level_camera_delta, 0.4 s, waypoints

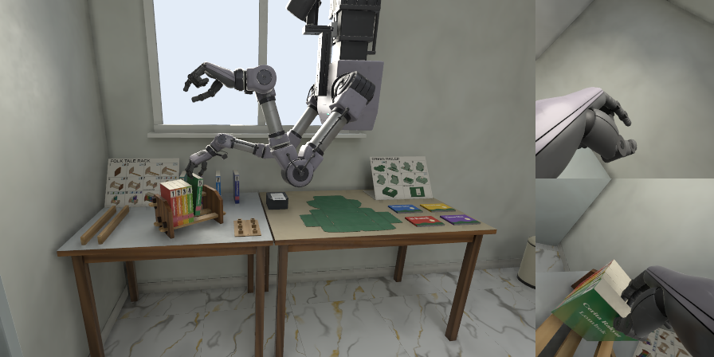R -357 397 1374, -30 95 11, -76 -17 -63, 21, tips 15 28 124, 22 64 125, 5 64 126, -12 42 56, -28 40 51. L -230 -3 893, -77 62 -16, 63 77 -7, 12, tips 15 -27 124, 22 -65 126, 5 -43 74, -11 -40 66, -27 -38 59. Base. Camera 1438, 1 28 96, 100 -2 0

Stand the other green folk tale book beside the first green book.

R496506500500499500485t504531487i499484494m500483493r500500500l500500500 L500500500500500500501i500500501m500500500r500500499l500500499 B500500500
